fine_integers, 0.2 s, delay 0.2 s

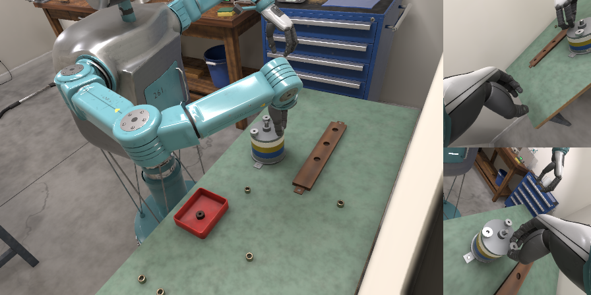R 551 -88 107, 0 -1 -100, -15 99 -1, 14, tips 15 32 124, 24 61 126, 6 61 125. L 470 231 169, 0 0 -100, -97 25 0, 30, tips 15 -24 125, 23 -70 126, 6 -69 125. Base. Camera 722 -700 606, -38 66 -65, 91 39 -14
55118,-8808,10748,-2396,31281,-109,1428,1472,3187,12389,2441,6089,12557,590,6141,12520,47000,23057,16934,19259,-24781,3,2991,1474,-2442,12465,2341,-6954,12550,617,-6912,12516,0,0,0

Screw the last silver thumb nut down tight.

55027,-8892,10640,9679,29898,1,0,1595,4377,12047,2247,5412,12366,570,5518,12291,47034,23042,16953,19266,-24787,-5,3036,1492,-2450,12467,2338,-6960,12548,613,-6958,12516,-11,-17,1
